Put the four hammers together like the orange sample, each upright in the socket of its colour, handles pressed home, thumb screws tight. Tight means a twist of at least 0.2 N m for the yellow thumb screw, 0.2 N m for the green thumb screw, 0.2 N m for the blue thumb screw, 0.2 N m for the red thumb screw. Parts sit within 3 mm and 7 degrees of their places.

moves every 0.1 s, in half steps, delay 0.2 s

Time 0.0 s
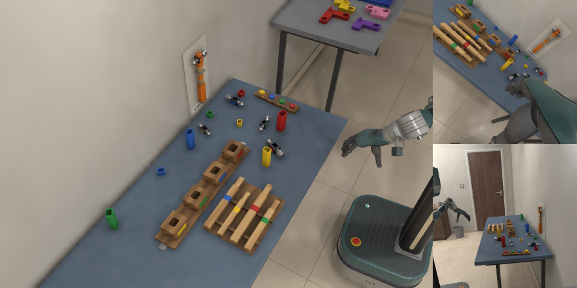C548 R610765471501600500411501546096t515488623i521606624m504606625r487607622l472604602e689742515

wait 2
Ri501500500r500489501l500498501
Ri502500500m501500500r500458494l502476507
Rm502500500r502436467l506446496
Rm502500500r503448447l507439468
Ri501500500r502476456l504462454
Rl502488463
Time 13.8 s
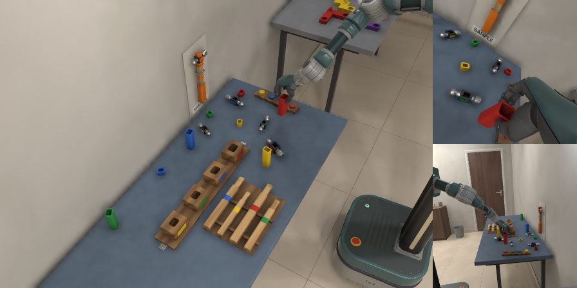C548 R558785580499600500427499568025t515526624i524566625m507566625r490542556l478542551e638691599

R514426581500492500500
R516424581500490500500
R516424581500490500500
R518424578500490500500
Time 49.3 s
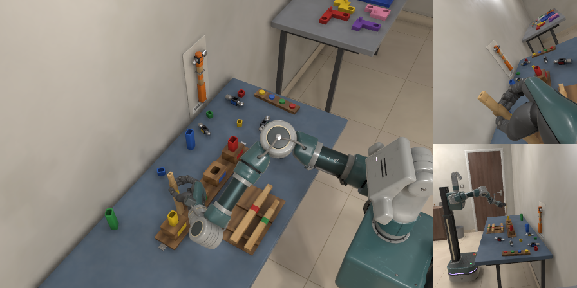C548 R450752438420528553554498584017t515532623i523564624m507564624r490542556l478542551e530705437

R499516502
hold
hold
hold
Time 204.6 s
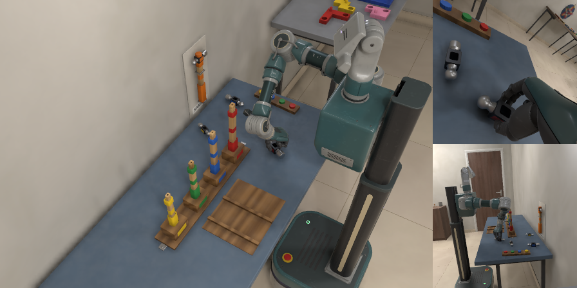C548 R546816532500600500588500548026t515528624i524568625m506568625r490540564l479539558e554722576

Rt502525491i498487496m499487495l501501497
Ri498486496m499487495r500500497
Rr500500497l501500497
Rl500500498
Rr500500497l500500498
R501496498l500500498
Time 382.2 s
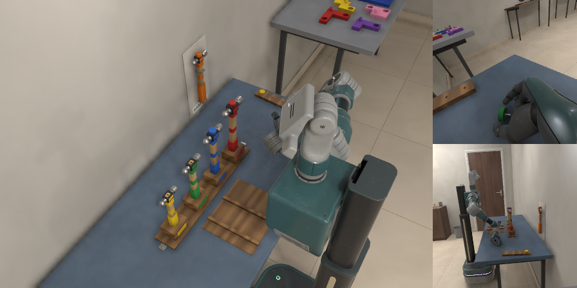C548 R563816555491565576599500511026t514518624i515575625m507543569r490541560l478539554e598732524

R501498498498500499500
R500496500485500498500r500500502l500500502
R501492502470500498500r500500502
R501490502464500498500m500500501
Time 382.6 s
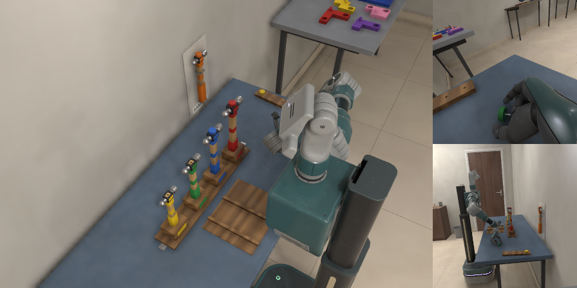C548 R563816555492566574599499511027t514518624i515575625m507543574r490540565l478539558e598731523

R501490502463500496500l501500501
R499492504463500496500
R499492504462500496500
R499494504462498496500
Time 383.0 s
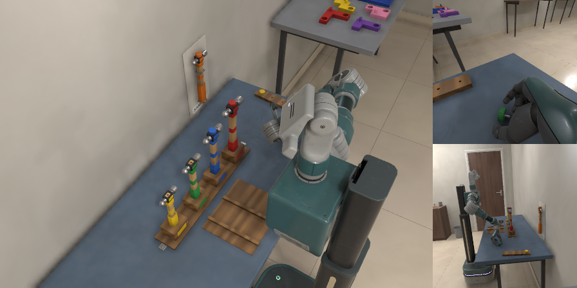C548 R563815555494583555599500511027t514518624i515575625m507543574r490540566l479539559e603726522

R499494504463498496500
R499494504463500496500
R499494504463500496500
R499496504462500496500
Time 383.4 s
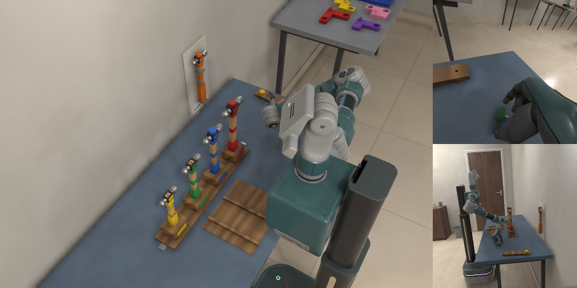C548 R563814555497596527599500511027t514518624i515575625m507543574r490541566l479539560e604724522

R499498504462500496500
R499498504463500496500
R501498504463500496500
R501498504463500496500
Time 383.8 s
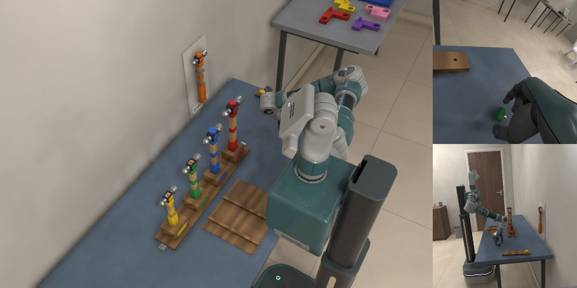C548 R562814556500600500599500511027t514518624i515575625m507543574r490541566l479539560e601725523

R499500504463498496500
R499502502463498496500
R501502502463500496500
R501504504463500496500
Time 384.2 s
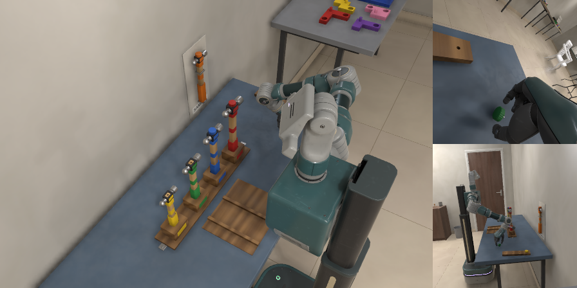C548 R562814556503597476599500512027t514518624i515575625m507543574r490541566l479539560e595727525

R499504504463500496500
R499504502463500496500
R501504502463500496500
R501506502463498496500
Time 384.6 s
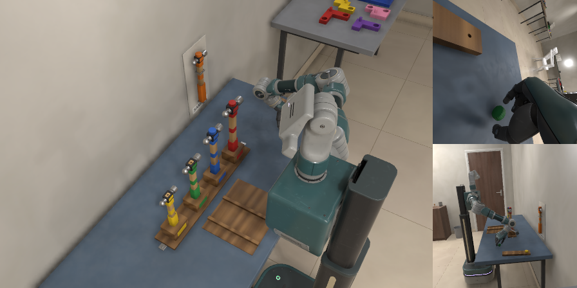C548 R562815556506585448599500511027t514518624i515575625m507543574r490541566l479539560e585732527

R501506502466498497500
R500502500481500497500
R501498498494500500500
R501498496
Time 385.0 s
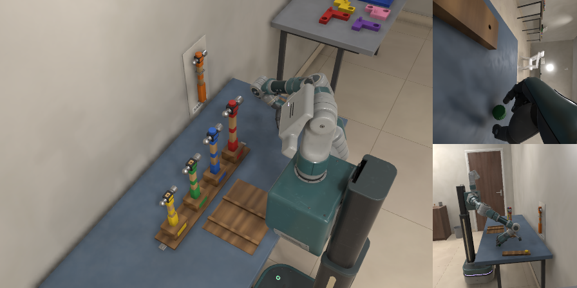C548 R562816556508571430599500511027t514518624i515575625m507543574r490541566l479539560e573738527

hold
Rt500503500i500497500
R502500499t501504500m500500499r500500499
R502502499t501509499i501492499m500500497r500500497l500500498
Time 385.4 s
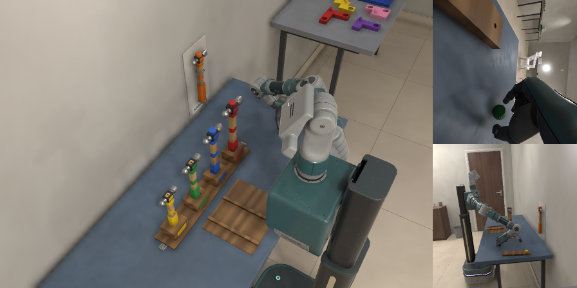C548 R562816556508570430599500512027t514518624i515575625m507543574r490541566l479539560e573738527

R502504499t500502500i500499500m500501500r500500499l500499500
Rt500499500m500500501r500500501
R501500498500498500500l500500501
Rt500499500r500500501
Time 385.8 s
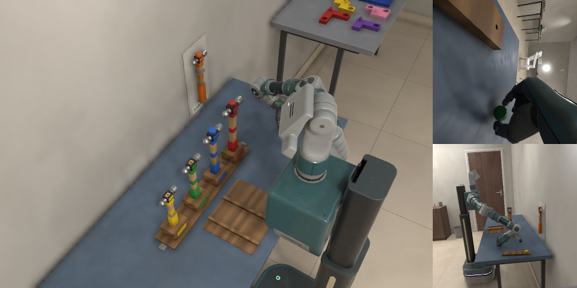C548 R563817557508571430599500512019t515523624i515571625m507544573r490540565l479539559e572738527

Rt500503500i500498500
Rt501507499i501494499m500500498r500500498l500500499
Rt500505500i500496500m499500500r500499500l501500500
Rt500504500i500497500r500499500
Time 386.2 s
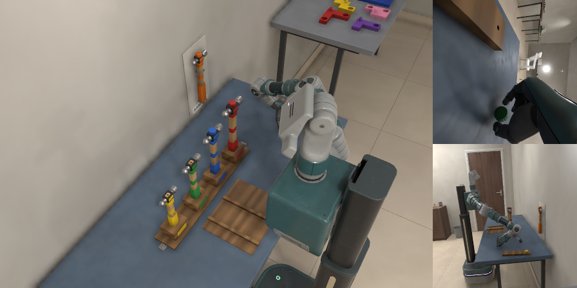C548 R563817557509570430599500512016t515525624i516569625m507543573r490540565l478539559e572738527

Ri499498501m500500501r500500501l500500501
Rt500503500i500497500
Rt500504500i500496500
Rt500501500i500499500
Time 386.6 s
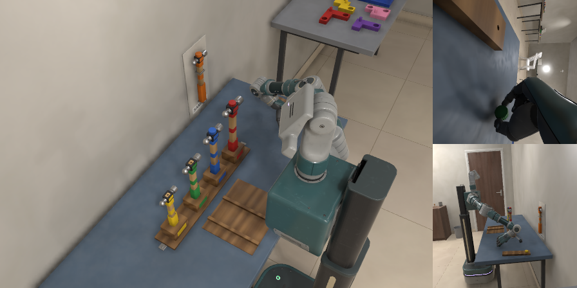C548 R563817557509570430599500512013t515528624i515567626m506543574r490540566l479539560e572738527

Rt500503499i500495499r500500499l501500499
Rt500508497i501490497m500500498r500500497l501500497
Rt501512496i502486496m500500497
Rt501512497m500500497r500500497l501500497
Ri502488497m500500497r500500497l501500497
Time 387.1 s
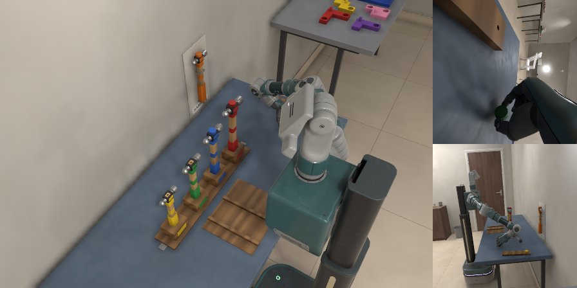C548 R563817557509571430599500512011t515529624i515565625m507543572r490540564l479539558e572738527

Rm500500497r500500497
Rm500500497r500500497l500500498
Rm500500497r500500497l500500498
hold
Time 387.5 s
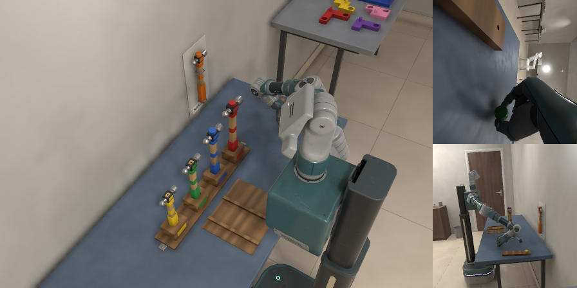C548 R563817557509570430599500512010t515529624i516565625m507543569r491540561l480539555e572738527

R499488496m500500497r500501498l500501498
R499472496
R495448489504506501500e523464508
R485424475508514500500m500501498r499501499l500501499e539434506
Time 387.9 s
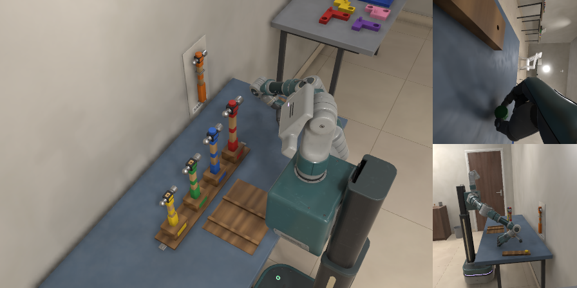C548 R562815557509570430599500512010t515529624i516565625m507543566r491540558l479540553e574737528

R476410457515526500500e551420504
R466406445521536500500e562424497
R462408438527542499500m500501499r500501499l500501499
R459408435528546496500
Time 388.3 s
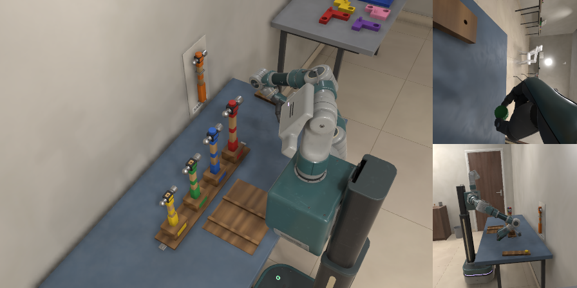C548 R557798550497578437600500496011t515529624i516565625m507544563r490541557l478541552e585722528

R455410434529550492500
R451412435528550490500r500502499
R448414433530550488500
R446414434529552484500e510476493
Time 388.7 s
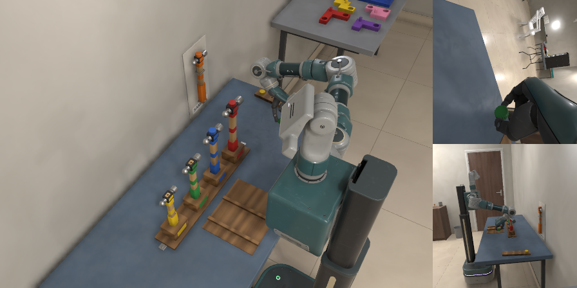C548 R548782539485589456594500467011t515529624i516565625m507545563r490542556l478542551e598716525

R442416433528554482500e492474502
R438420432526554480500e479472506
R433428431525554477500e463470510
R429430431522554473500e447460513
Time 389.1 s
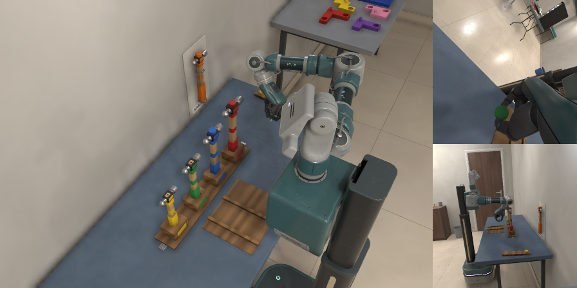C548 R537765526485597483576501435011t515529624i516565625m507545563r490543556l478542551e598711525

R424436428519554470500
R419442427516554469500
R413452427514554469500
R411460427510554468500e404450500
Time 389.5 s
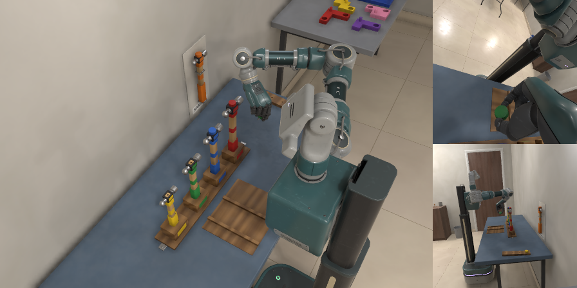C548 R521750511506600503542500409011t515529624i516565625m507545563r490543556l478542551e583701527

R409470428507554467500
R405480429505554465500
R404490429501552466500
R402496430497550468500
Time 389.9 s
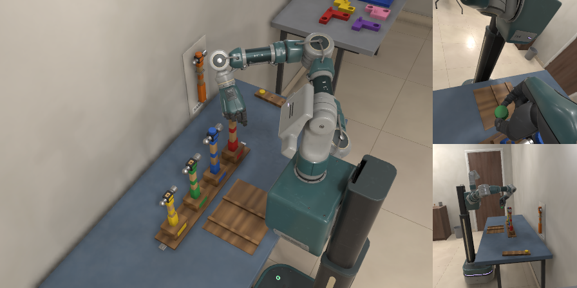C548 R506743498529596504510501400011t515529624i516565625m507545563r490543556l478542551e563692526

R404504431493550469500
R405510433492548471500e410500475
R405518435490546472500
R405522435489544474500
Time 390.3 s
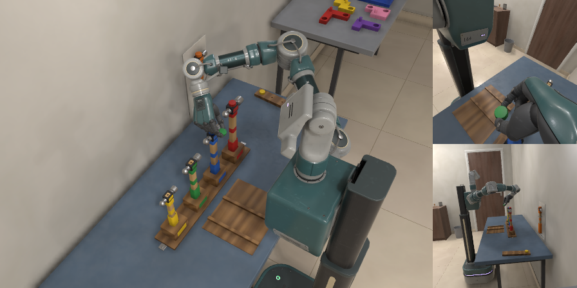C548 R487743484550586488474501403011t515529624i516565625m507545563r490543556l478542551e543690522

R416526443490538478500
R433528452491526482500
R455530467493514490500t502512497i501489497
R477528484495506495500
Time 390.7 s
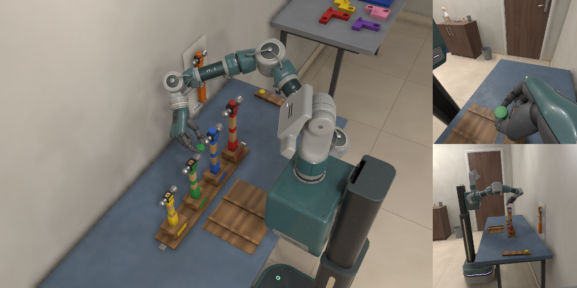C548 R469747471559574467449502414011t515529624i516565625m507545563r490543556l478542551e528694517

R494520493
hold
hold
hold
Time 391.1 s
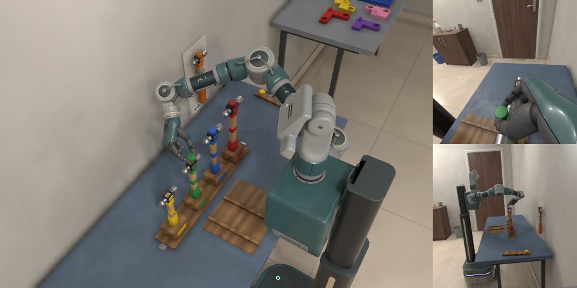C548 R465752468560570462445501416011t516529624i515565625m507545563r490543556l478542551e525698516

R499500498
R498502499
R496504501498500499500
R496506501
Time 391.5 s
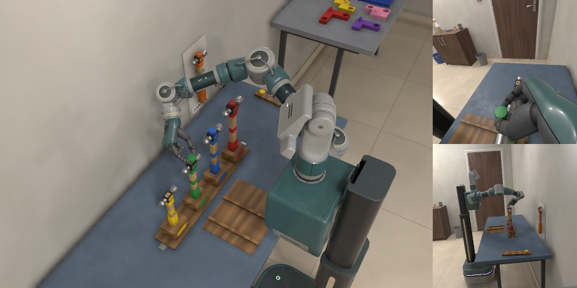C548 R464752468560570462445501416011t516529624i515565625m507545563r490543556l478542551e525698516

R496506501498500499500
R498504499
R499506498
R501506498
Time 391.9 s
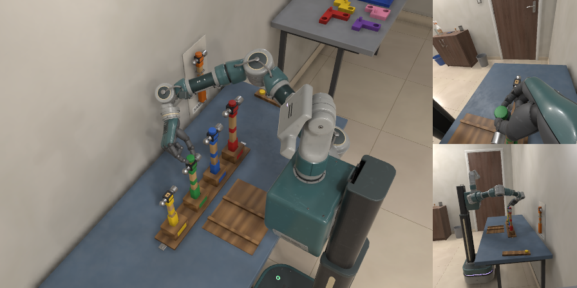C548 R464753469561569461446500416011t516529624i515565625m507545563r490543556l478542551e524700515

R501506498
R501506498
R501506498
R501506498
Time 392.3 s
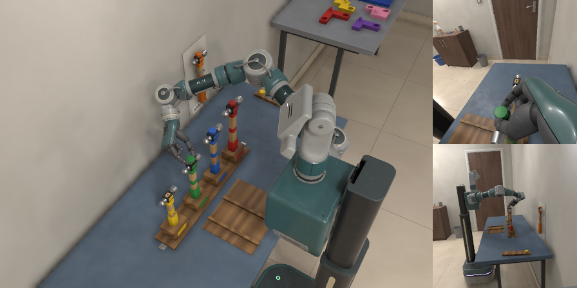C548 R464755469561569461446500416011t516529624i515565625m507545563r490543556l478542551e524700515

R501506498
R499506496
R499504496
R501504498
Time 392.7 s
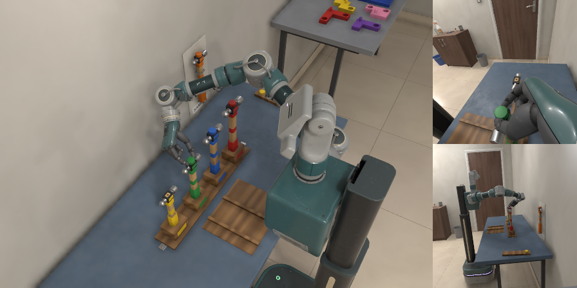C548 R464756469561569461445500416011t516529624i515565625m507545563r490543556l478542551e523701516

R501500498
hold
hold
Rt500512497
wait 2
R501500498t500508498i501493498
Rt500502500i500498500
Rt500499500i500501500
Rt500499500i500502500
Rt500498500i500502500
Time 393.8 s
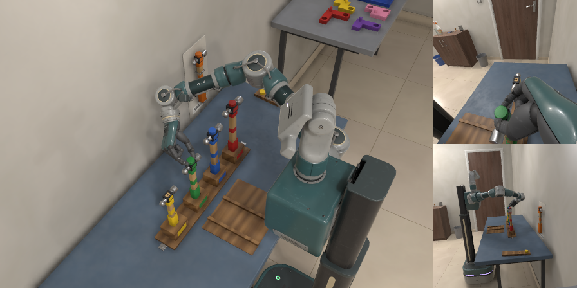C548 R464756469561569461445500416014t516527624i515567625m507545563r490543556l478542551e523701516

Rt500498500i500502500
Rt500493500i500506500m500499503r500499502l500499501
Rm500499507r500496504l501497503
Rm500498507r500499505l500499504
Rt499498500i500502500m500499507r500499503l500499503
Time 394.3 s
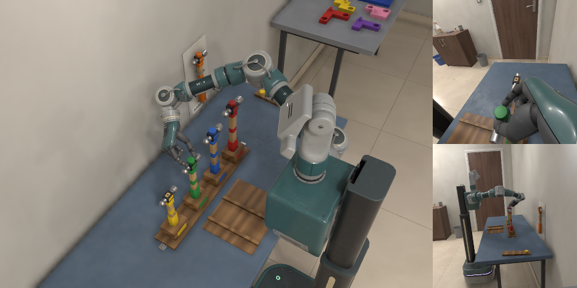C548 R464756469561569461445500416021t516522624i515572625m507544566r490542557l478541552e523701516

R499496498m500500505r500501505l500499506
R494490502
R489482505
R484474509m499500501r500500502
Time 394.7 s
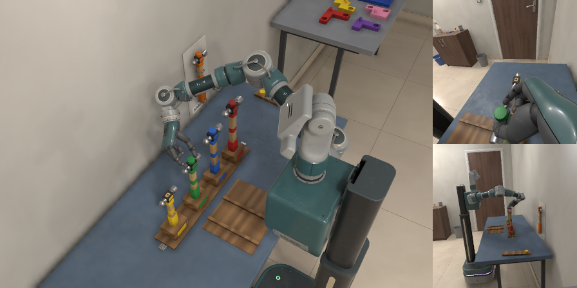C548 R463755470561569461445500416024t515520624i515574625m507543573r490541564l478539559e523701515

R483470507
R488474503r500499501
R496484501
R500492500r500499501
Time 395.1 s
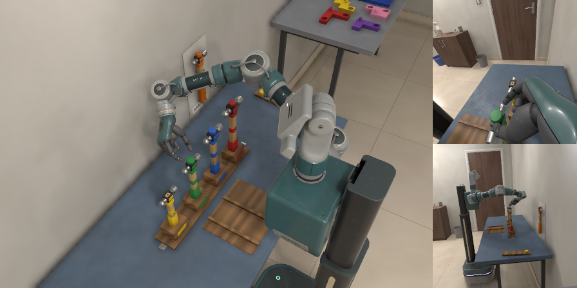C548 R460750471560569461446500416024t515520624i515574625m506543574r490541565l478539559e521700514

hold
hold
R501500496
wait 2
R503502495
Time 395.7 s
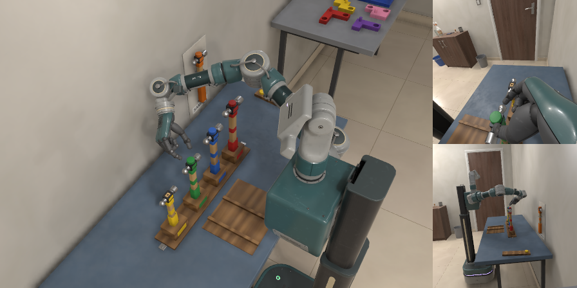C548 R460749472561569461445500416024t515520624i515574625m506543574r490540566l478539559e521699513

hold
R501500498
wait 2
Ri500501500
Rt500495501i501507501m500500507
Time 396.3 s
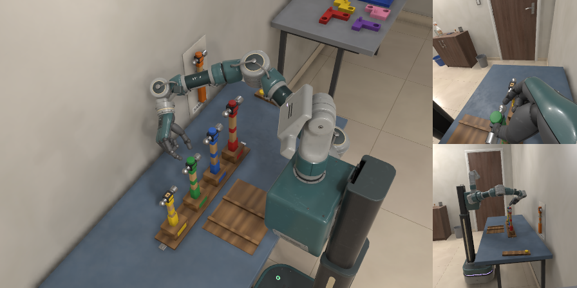C548 R460749471561569461445500416024t515520624i515574625m506543574r490540566l478539559e521699514

Rt500485502i501518502m499504525
Rt500475500i503524500m499535546
Rt500474498i506520499m500559543
Rt500482497i504514497m501556524
Ri505508498m501531504
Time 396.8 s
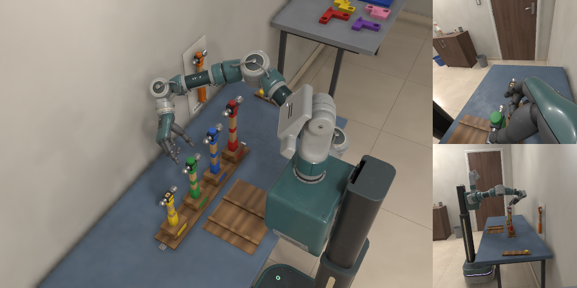C548 R460749471561569461445500416085t515493624i520600626m505585625r490540566l478539559e521699514

Rm501512499
hold
R503498497501500502500t500503501i501493501m500495500
R508496498505500509500t500509501i500487501m500487500
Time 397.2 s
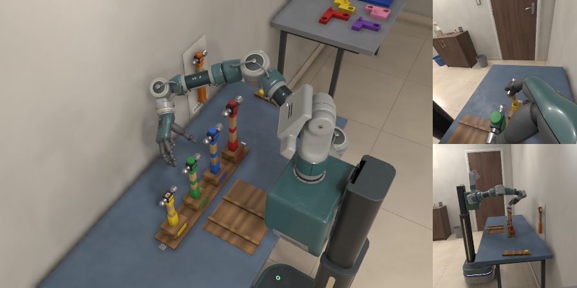C548 R460749471561569461445500416096t515488623i524606624m506605625r490540566l478539559e521699514

R510494497509492516500t500514501i500486500m500487500
R509492493509468518500t500513500i500488500m500487500
R506494490509444516500t500511500i500488500m500488500
R503496487506430515500t500512500i500487500m500488500
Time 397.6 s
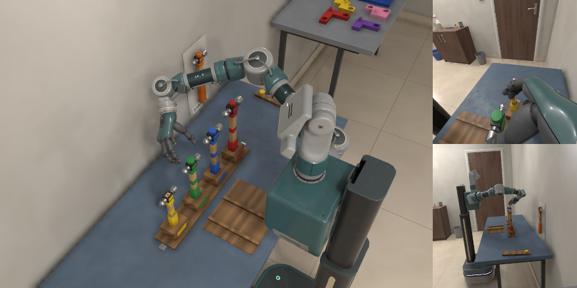C548 R462748472557577473459499409071t515503624i524589625m506589625r490540566l478539559e522697514

R506496490504428513500t500514500i500488500m500488500
R508496492502426514500t500512500i500495500m500495500
R509496493500426515500t500504500i500496500m500495500
R508496492497426513500t500502500m500497500
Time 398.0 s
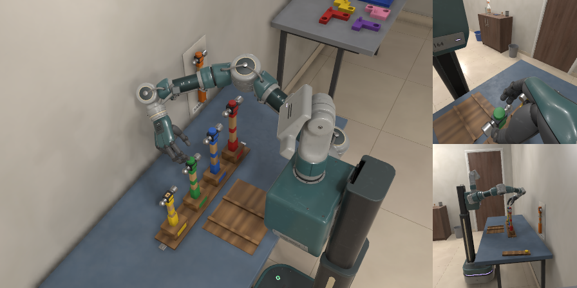C548 R462748472555583501504499400046t515516624i524576625m506577625r490540566l478539559e511697504

R508496492497428511500t500499500i500499500m500499500e471488462
R508496492495428512500t501505500i500497500m500498500r500500499l501501499e478478465
R509496493493426510500t500503500i500499500m500499500r499500500l501500500e484466463
R511496495492426508500t500504500i500498500m500498500e490458463
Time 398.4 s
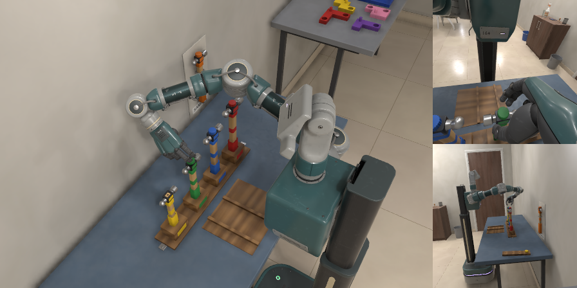C548 R463748471540588524554499416042t515518624i524574625m506575625r490540566l478539559e505694497

R511496495490426509500t499500500i500501500m500500501l500500501e496456470
R509496495490426507500t500499500e501466481
R509496495489426505500t500499500i500501500m500501500e503476489
R507496496488426503500r501500500e508476492
